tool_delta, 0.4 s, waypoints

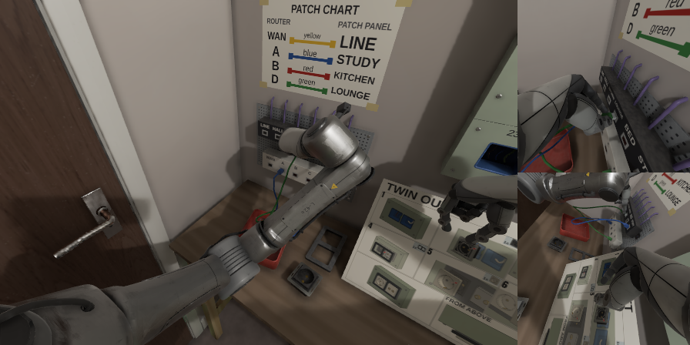R 389 361 289, 10 99 -3, -57 8 82, 11, tips 15 31 134, 16 70 136, 7 47 80, -11 43 71. L 127 344 578, 39 69 61, 84 0 -54, 0, tips 17 -39 134, 17 -63 135, 7 -49 67, -11 -46 60. Base. Head 19 37. Camera 1429, 0 60 80, 100 0 0

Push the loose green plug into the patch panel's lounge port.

R500500500500500500501t500500500i500500500m500500500 L506501508499502500499t506467484i507533482m499500500r500500500 B500500500
